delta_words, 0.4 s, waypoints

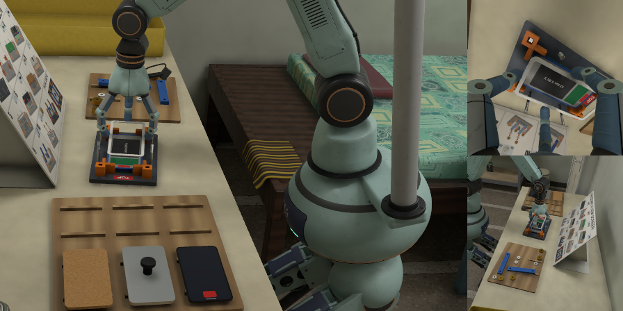R -153 773 1527, 0 100 0, 9 0 -100, 85, tips 0 -48 146, 46 26 147, -44 25 146. Base. Camera 837, 5 47 88, 99 -11 0

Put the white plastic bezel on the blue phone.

R down 13 near 1 tipaway 0 close 4t500501500i498500500m502499500 B500500500
